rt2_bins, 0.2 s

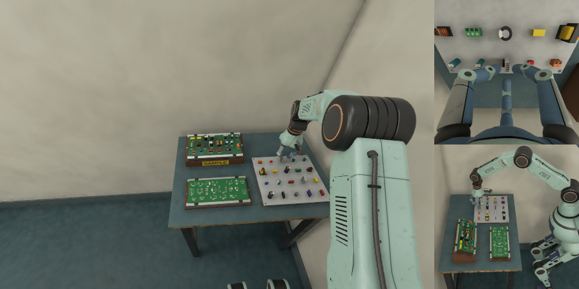R 562 -153 52, 0 0 -100, 50 87 0, 24, tips 0 -21 146, 17 10 146, -17 10 147. Base. Camera 55 204 685, 68 -5 -73, -7 -100 0

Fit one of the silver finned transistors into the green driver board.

0 128 127 126 128 128 128 211 128 128 128 128 128 128 128 128 128 128 128 128
